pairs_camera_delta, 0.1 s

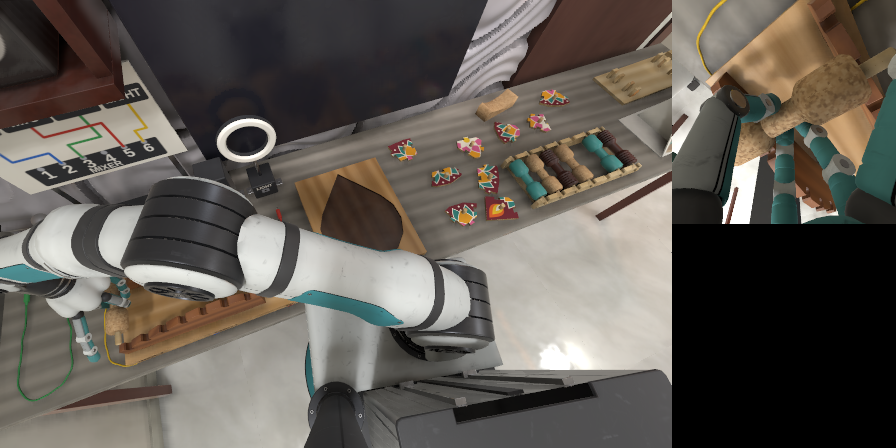R -498 173 680, 1 45 90, 93 -32 15, 20, tips 0 -18 147, 115 -37 127, 9 15 152, -10 15 152, -112 -36 129. Base. Camera 843, 0 -44 -90

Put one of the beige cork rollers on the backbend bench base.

position x=-19 y=+23 z=+25 rotation rx=-0.1 ry=-0.4 rz=+0.2 grip=-15 thumb thumb_x=+0 thumb_y=+10 thumb_z=-5 index index_x=+0 index_y=+0 index_z=+0 middle middle_x=-4 middle_y=-11 middle_z=-4 ring ring_x=+3 ring_y=-10 ring_z=-4 little little_x=+0 little_y=+0 little_z=+0 | base forward=+0 left=+0 turn_left=+0.0
